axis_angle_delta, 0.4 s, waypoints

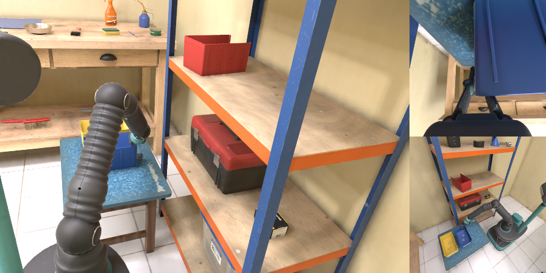R 695 -297 502, 72 -1 -69, 1 100 0, 3. Camera -686 -4 1324, 79 -39 -47, -39 -91 11

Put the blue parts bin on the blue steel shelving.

position: 0.0 0.0 7.0; rotation: -0.09 -0.61 -0.79 0.1; gripper: 0.0
